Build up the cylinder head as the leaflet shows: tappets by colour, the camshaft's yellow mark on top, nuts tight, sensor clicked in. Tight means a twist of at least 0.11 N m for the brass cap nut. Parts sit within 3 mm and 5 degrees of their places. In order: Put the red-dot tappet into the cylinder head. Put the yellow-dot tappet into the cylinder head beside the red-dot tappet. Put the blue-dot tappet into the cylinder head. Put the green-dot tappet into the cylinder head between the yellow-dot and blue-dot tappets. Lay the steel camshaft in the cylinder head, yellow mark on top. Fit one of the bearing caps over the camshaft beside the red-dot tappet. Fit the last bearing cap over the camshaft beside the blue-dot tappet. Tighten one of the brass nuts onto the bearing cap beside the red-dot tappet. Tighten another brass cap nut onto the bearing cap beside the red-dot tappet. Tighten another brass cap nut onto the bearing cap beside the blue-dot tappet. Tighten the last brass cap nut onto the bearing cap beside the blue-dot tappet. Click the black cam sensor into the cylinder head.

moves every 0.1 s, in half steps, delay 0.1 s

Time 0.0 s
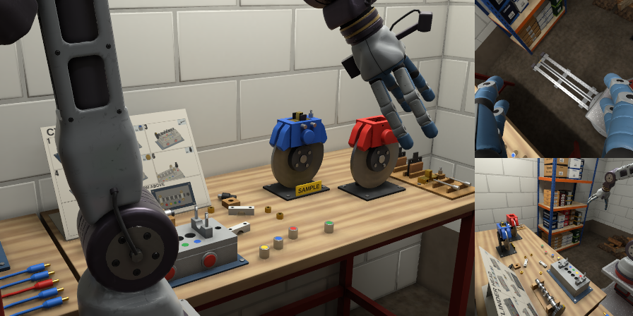C518 R572544439557582494468515407126t518426647i518574647m482574647r482426647e450475408

hold
B500498502
B500494508
B500487517
B500480526
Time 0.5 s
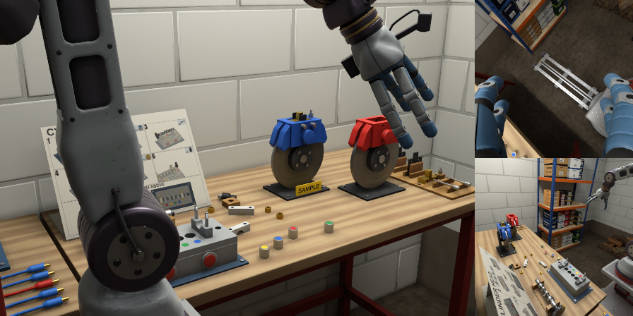C518 R572544442557582495470515406126t518426647i518574647m482574647r482426647e451475408

B500473534
B499466542
B498459550
B496453557
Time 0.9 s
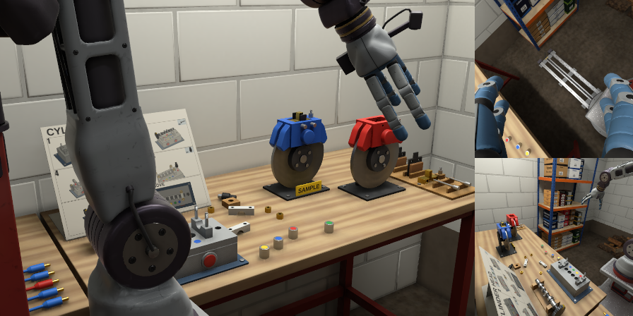C518 R572544456557582501481515403126t518426647i518574647m482574647r482426647e456475408

B494448563
B490442568
B487437573
B483433578
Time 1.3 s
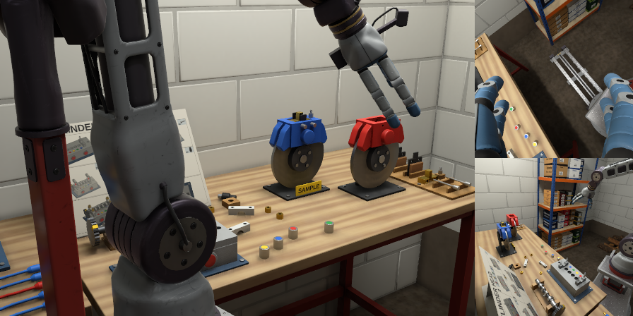C518 R573544477556582512499515401126t518426647i518574647m482574647r482426647e467475409

B478431581
B472430583
B468430584
B465431585
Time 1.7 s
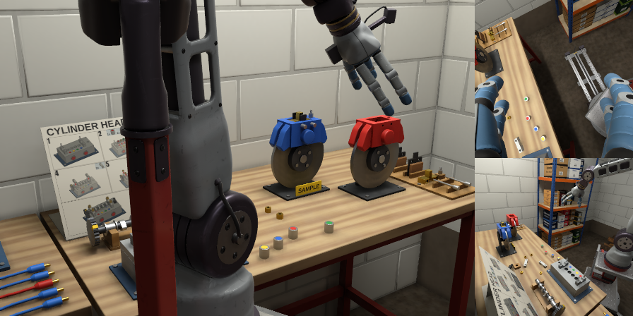C518 R573544500552582525522515404126t518426647i518574647m482574647r482426647e486475408

B461434585
B457439583
B455443581
B455448577
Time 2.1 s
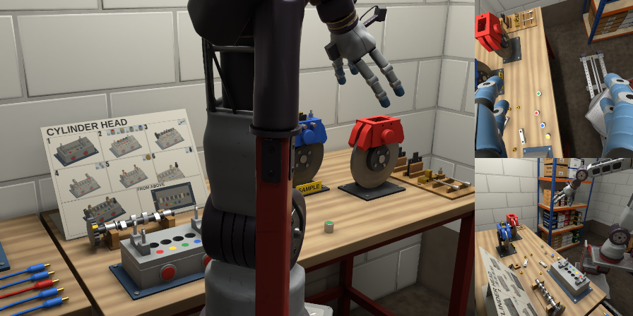C518 R571544516544582536544515411126t518426647i518574647m482574647r482426647e508475407

B455454573
B456461568
B459467563
B463472557
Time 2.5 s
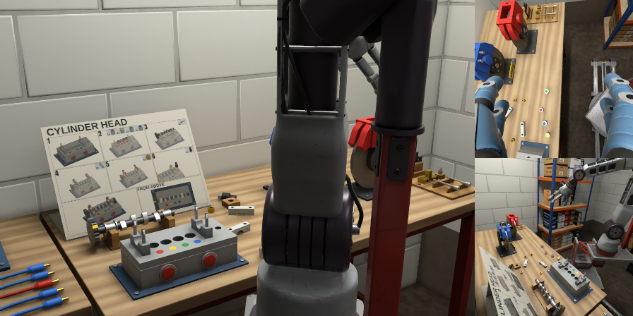C518 R570544524537582544560515422126t518426647i518574647m482574647r482426647e530475404

B467477550
B471482542
B476487534
B482491525
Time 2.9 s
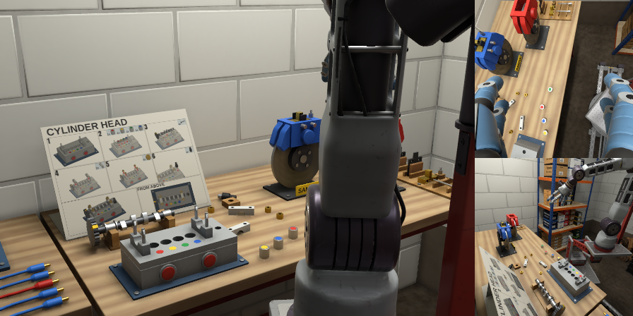C518 R569544526531582548570515430126t518426647i518574647m482574647r482426647e544475403

B489494517
B495497508
hold
hold
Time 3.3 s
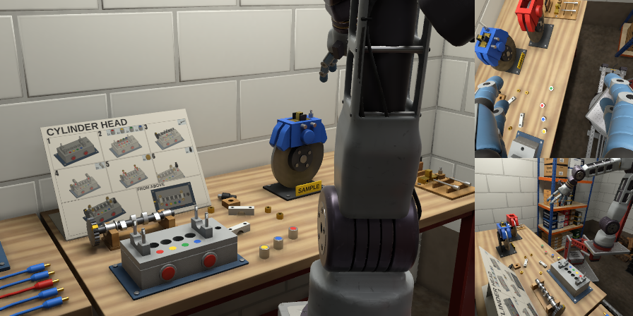C518 R569544526529582549572515432126t518426647i518574647m482574647r482426647e547475402

hold
hold
R500502500
R498512499e496512500
R497526501e488528500
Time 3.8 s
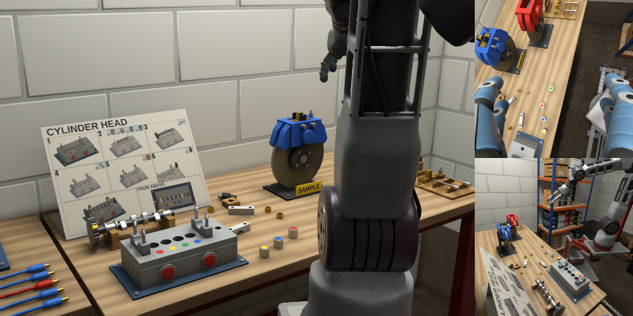C518 R569545526529582549572515432126t518426647i518574647m482574647r482426647e547476402

R496542500e484542500
R500552500e483546502
R500560500e485546503
R500554500e487546502
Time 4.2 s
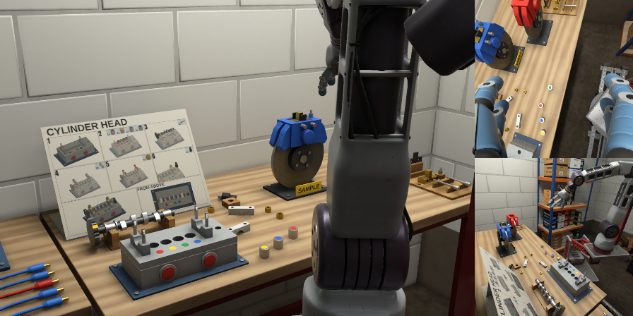C518 R568555526529582549572515432126t518426647i518574647m482574647r482426647e544485403

R500548500e488544500
R501542498e488544500
R502542501e490544501
R502542501e490544501
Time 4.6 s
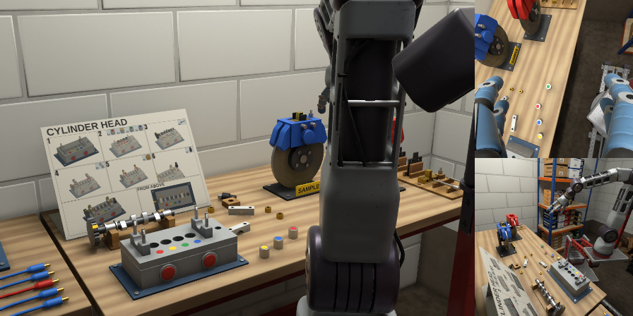C518 R568564526529582549572515432126t518426647i518574647m482574647r482426647e541494403

R502544501e492544502
R501536498e492544498
R500522500e495536497
R502506501
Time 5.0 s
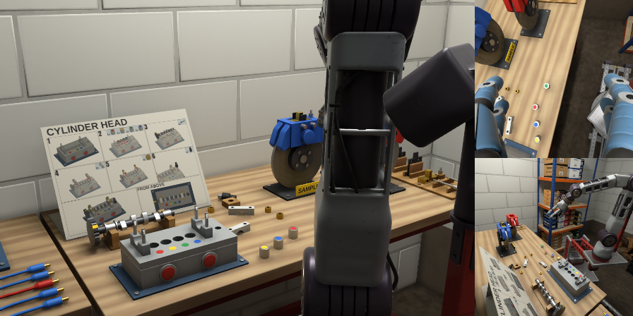C518 R569572526529582549572515432126t518426647i518574647m482574647r482426647e540502403

R502500501
hold
hold
hold
R484520505496490503500t500503500i500497500m500497500r500503500
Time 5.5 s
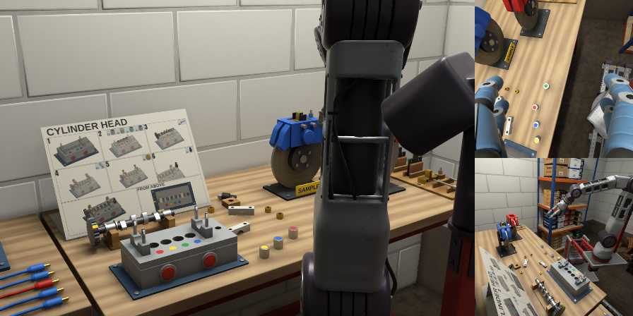C518 R569571526529582549572515432126t518426647i518574647m482574647r482426647e540503403

R467542509491474504500t500507500i500493500m500493500r500507500
R452566517481452505500t500509500i500491500m500491500r500509500
R443578521476434507500t500510500i500490500m500490500r500510500
R441582524469422506500t500509500i500490500m500490500r500510500
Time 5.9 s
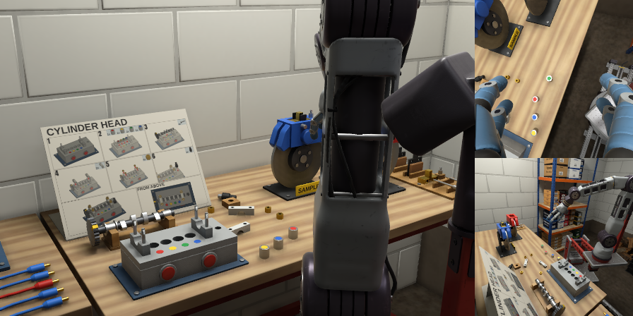C518 R561581529515587546585512449114t518435647i518565647m482565647r482435647e541502410

R445578525467416502500t500507500i500490500m500490500r500510500
R450576527467414498500t500505500i500489500m500489500r500511500
R453580527467414493500t500505500i500489500m500489500r500511500
R456586526468416487500t500506500i500489500m500489500r500511500
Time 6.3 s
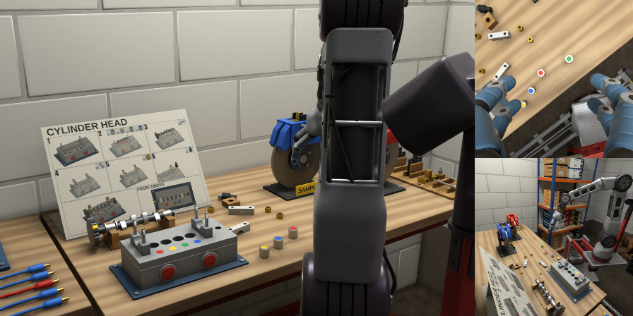C518 R549597533493596527600507502092t518444647i518552647m482552647r482448647e543503431

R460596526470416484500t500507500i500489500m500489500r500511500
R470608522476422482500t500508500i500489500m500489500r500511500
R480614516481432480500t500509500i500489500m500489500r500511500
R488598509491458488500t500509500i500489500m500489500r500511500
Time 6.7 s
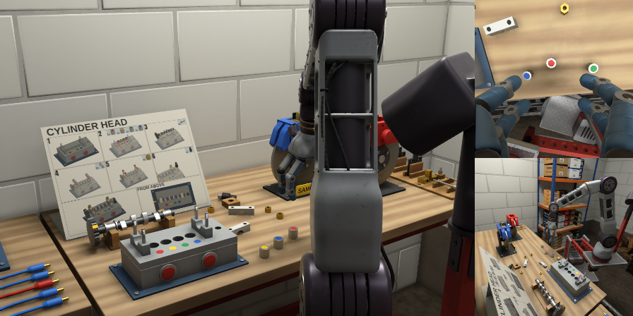C518 R542618537496600503584501555069t518453647i518539647m482539647r482461647e542510455

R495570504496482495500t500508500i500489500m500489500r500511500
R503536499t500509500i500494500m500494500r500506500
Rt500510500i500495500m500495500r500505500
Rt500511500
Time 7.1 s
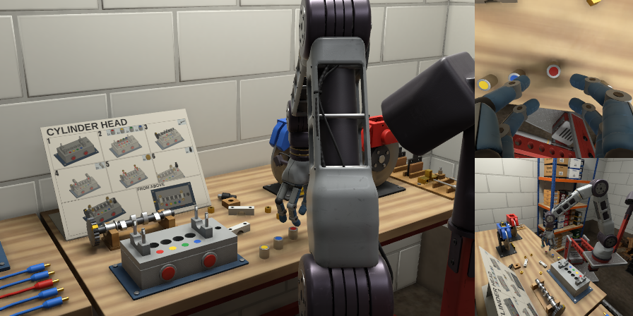C518 R542630538500600500576500565047t518465647i518528647m482528647r482472647e542512461

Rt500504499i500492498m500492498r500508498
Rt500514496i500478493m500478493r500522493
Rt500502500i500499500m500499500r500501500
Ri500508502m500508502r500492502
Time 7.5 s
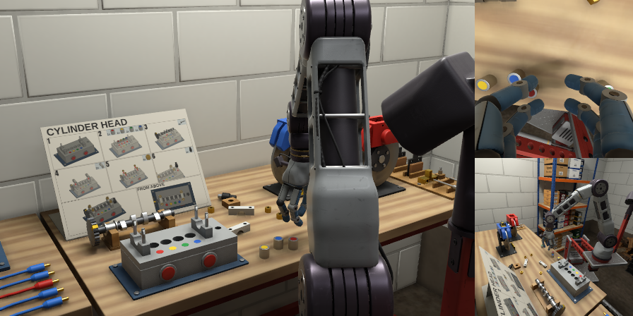C518 R542630538500600500576500565020t518478645i518514644m482514644r482486644e542512461

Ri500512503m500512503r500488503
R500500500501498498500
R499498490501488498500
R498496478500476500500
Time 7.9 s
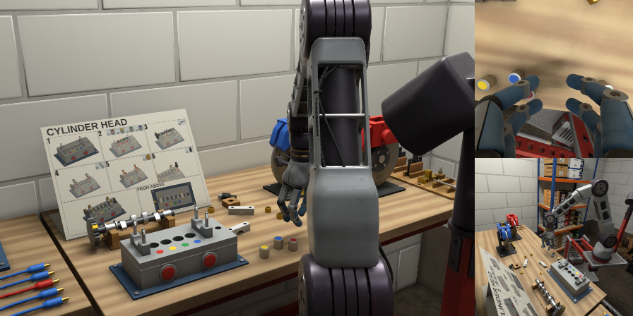C518 R542630538500600500575500566035t518474647i518525647m482525647r482475647e541512460

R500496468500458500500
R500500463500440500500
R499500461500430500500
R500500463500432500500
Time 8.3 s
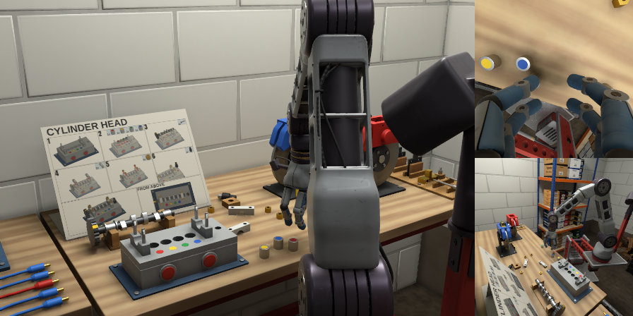C518 R541630531500600500549500587035t518474647i518525647m482525647r482475647e541510454

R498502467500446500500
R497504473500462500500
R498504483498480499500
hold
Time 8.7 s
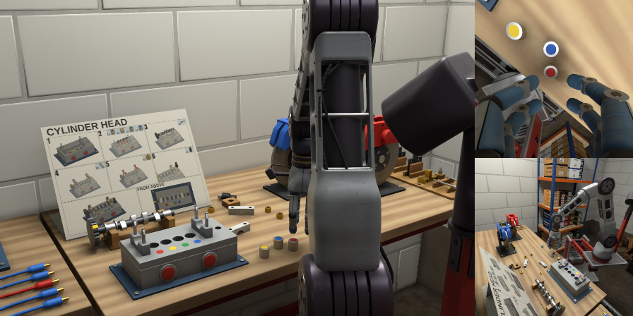C518 R541630525500600500517500599035t518474647i518525647m482525647r482475647e541508451

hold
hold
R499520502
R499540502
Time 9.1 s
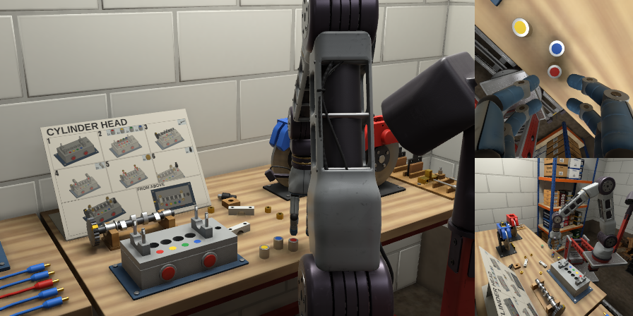C518 R541631525500600500516500599035t518474647i518525647m482525647r482475647e541508452

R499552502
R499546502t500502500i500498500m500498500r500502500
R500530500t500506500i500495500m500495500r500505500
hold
